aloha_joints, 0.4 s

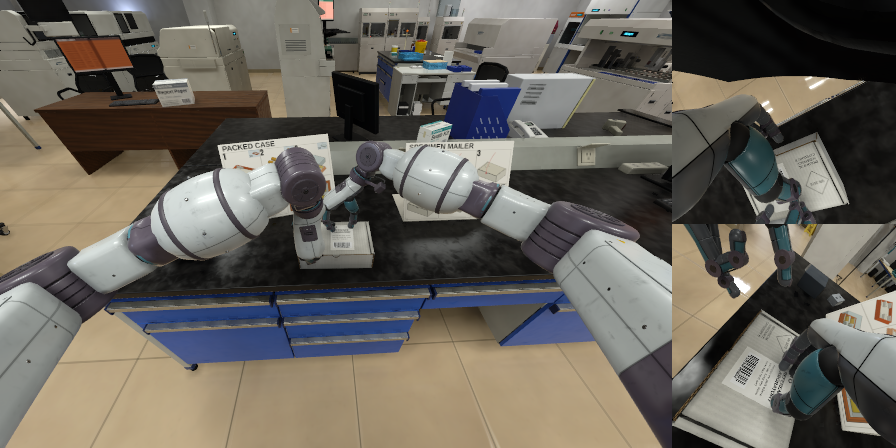R joints 92 35 -73 83 93 -70 -44, 769 -75 100, -1 -11 -99, 7 99 -11, 40, tips 21 28 153, 29 88 155, 6 89 154. L joints 87 31 -67 116 67 -99 -101, 649 23 163, 71 -5 -70, 70 11 70, 46, tips 21 -13 153, 21 -103 155, 8 -54 93. Torso joints 482. Base. Camera 198 -7 623, 74 -7 -67, -9 -100 0
[1.512, 0.549, -1.166, 2.021, 1.164, -1.726, -1.767, 0.38, 0.021, -0.013, 0.153, 0.021, -0.103, 0.155, 0.008, -0.054, 0.093, 1.604, 0.607, -1.267, 1.452, 1.626, -1.225, -0.767, 0.34, 0.021, 0.028, 0.153, 0.029, 0.088, 0.155, 0.006, 0.089, 0.154, 0.482, 0.000, 0.000, 0.000]

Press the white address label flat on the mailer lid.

[1.511, 0.550, -1.166, 2.019, 1.165, -1.724, -1.769, 0.39, 0.021, -0.012, 0.153, 0.021, -0.103, 0.155, 0.008, -0.054, 0.092, 1.601, 0.603, -1.263, 1.435, 1.621, -1.225, -0.780, 0.34, 0.022, 0.028, 0.153, 0.029, 0.088, 0.155, 0.006, 0.088, 0.155, 0.482, 0.000, 0.000, 0.000]
